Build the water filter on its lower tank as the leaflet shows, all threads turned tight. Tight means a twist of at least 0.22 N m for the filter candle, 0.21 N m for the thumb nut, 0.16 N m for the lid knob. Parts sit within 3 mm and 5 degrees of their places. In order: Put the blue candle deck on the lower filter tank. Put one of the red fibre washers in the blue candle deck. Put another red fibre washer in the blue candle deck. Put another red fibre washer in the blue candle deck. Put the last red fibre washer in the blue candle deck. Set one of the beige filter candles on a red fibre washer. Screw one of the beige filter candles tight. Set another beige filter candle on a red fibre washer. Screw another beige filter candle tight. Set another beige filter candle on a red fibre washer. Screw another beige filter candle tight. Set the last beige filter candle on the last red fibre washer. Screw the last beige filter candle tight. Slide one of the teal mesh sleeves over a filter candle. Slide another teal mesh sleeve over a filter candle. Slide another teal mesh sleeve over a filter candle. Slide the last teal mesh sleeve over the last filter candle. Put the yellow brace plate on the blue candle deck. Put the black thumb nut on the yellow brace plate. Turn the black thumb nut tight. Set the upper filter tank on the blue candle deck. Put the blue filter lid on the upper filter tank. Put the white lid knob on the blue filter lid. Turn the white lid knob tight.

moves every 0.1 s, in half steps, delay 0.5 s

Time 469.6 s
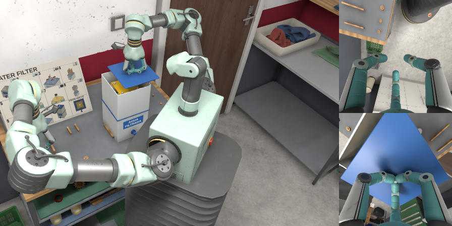C542 R484726558501600501566499575002t500491632i508505632m492504632e544674596 L411724441500600499599500484043t500530646i525485646m474486646e437667375

hold
R493500500
R483504503
R474506504500498500500
R471506506
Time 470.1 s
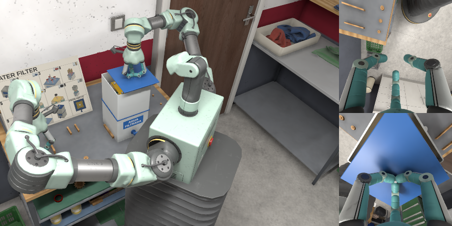C542 R484726553501600500567499574002t500491632i508505632m492504632e540674595 L411724441500600499599500484043t500530646i526485646m474486646e437667375

R473508505
R475508506501498502500
R483504503
R494498501
hold
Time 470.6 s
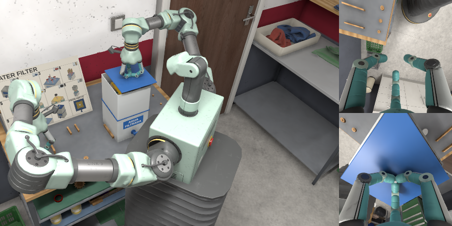C542 R481727554501600499566500575002t500491632i508505632m492504632e538674595 L411724441500600499599500484043t500530646i525485646m474486646e437667375

hold
hold
hold
R504498500
hold
